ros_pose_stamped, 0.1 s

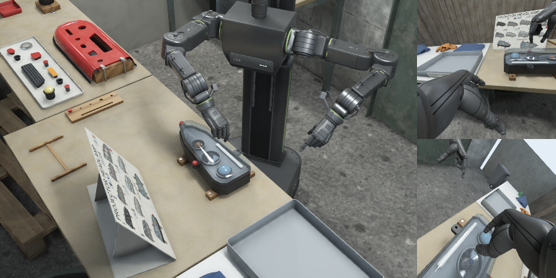R 618 77 160, -1 4 -100, 39 92 4, 16, tips 13 19 105, 13 60 106, 6 36 62, -9 34 55, -18 32 50. L 482 342 119, 0 -55 -84, -100 1 0, 60, tips 13 11 103, 13 -87 104, 5 -37 62, -8 -33 56, -18 -32 50. Base. Camera 1798 596 1311, -67 -32 -67, -41 91 -3
right_pose: {position: {x: 0.6182, y: 0.0768, z: 0.1604}, orientation: {x: -0.198, y: -0.980, z: -0.021, w: 0.008}}
right_gripper: {position: 0.0162}
right_thumb: {thumb_x: 0.0127, thumb_y: 0.0192, thumb_z: 0.1048}
right_index: {index_x: 0.0131, index_y: 0.0599, index_z: 0.1059}
right_middle: {middle_x: 0.0057, middle_y: 0.0361, middle_z: 0.0622}
right_ring: {ring_x: -0.0086, ring_y: 0.0342, ring_z: 0.0552}
right_little: {little_x: -0.0177, little_y: 0.0325, little_z: 0.0500}
left_pose: {position: {x: 0.4825, y: 0.3424, z: 0.1188}, orientation: {x: 0.675, y: -0.680, z: 0.203, w: 0.202}}
left_gripper: {position: 0.0600}
left_thumb: {thumb_x: 0.0129, thumb_y: 0.0106, thumb_z: 0.1032}
left_index: {index_x: 0.0128, index_y: -0.0874, index_z: 0.1044}
left_middle: {middle_x: 0.0051, middle_y: -0.0366, middle_z: 0.0624}
left_ring: {ring_x: -0.0084, ring_y: -0.0333, ring_z: 0.0557}
left_little: {little_x: -0.0182, little_y: -0.0325, little_z: 0.0497}
base: {forward: 0.0000, left: 0.0000, turn_left: 0.000}

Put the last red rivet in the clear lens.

right_pose: {position: {x: 0.6161, y: 0.0437, z: 0.1653}, orientation: {x: -0.229, y: -0.973, z: -0.021, w: 0.010}}
right_thumb: {thumb_x: 0.0130, thumb_y: 0.0193, thumb_z: 0.1048}
right_index: {index_x: 0.0131, index_y: 0.0600, index_z: 0.1058}
right_middle: {middle_x: 0.0057, middle_y: 0.0367, middle_z: 0.0615}
right_ring: {ring_x: -0.0087, ring_y: 0.0342, ring_z: 0.0545}
right_little: {little_x: -0.0174, little_y: 0.0324, little_z: 0.0500}
left_pose: {position: {x: 0.4827, y: 0.3425, z: 0.1187}, orientation: {x: 0.675, y: -0.680, z: 0.203, w: 0.202}}
left_thumb: {thumb_x: 0.0132, thumb_y: 0.0106, thumb_z: 0.1032}
left_index: {index_x: 0.0128, index_y: -0.0887, index_z: 0.1042}
left_middle: {middle_x: 0.0051, middle_y: -0.0366, middle_z: 0.0623}
left_ring: {ring_x: -0.0085, ring_y: -0.0336, ring_z: 0.0564}
left_little: {little_x: -0.0180, little_y: -0.0325, little_z: 0.0496}
